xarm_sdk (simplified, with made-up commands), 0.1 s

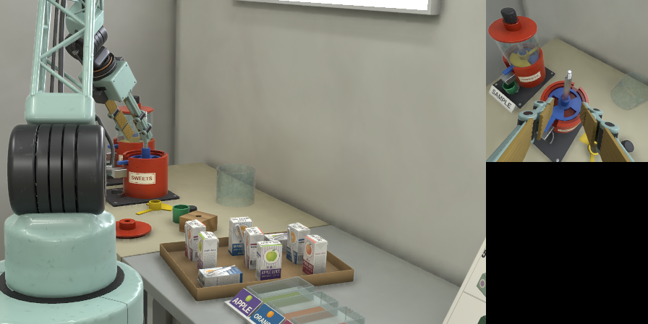R 913 445 199, 59 -6 -80, -10 -100 0, 56. Base. Camera -869 -736 625, 88 41 -23, 43 -90 3
arm.set_servo_cartesian([913.2, 444.7, 198.8, -179.9, -36.6, -5.7])
arm.set_gripper_position(272)
base.move(0.0, 0.0, 0.0)

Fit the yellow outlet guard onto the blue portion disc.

arm.set_servo_cartesian([880.2, 427.1, 198.7, -180.3, -36.0, -15.0])
base.move(-0.1, 0.0, 0.0)
